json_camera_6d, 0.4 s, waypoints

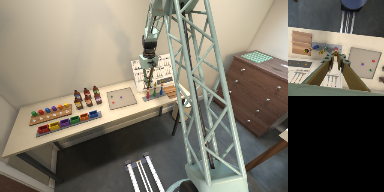R 35 -106 1060, 0 75 66, -93 25 -28, 12. Camera 803, 0 -74 -67
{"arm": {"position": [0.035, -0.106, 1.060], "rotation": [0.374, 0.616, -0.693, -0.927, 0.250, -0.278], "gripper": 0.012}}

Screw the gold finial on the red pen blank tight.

{"arm": {"position": [0.035, -0.106, 1.060], "rotation": [0.374, 0.616, -0.693, -0.927, 0.250, -0.278], "gripper": 0.027}}
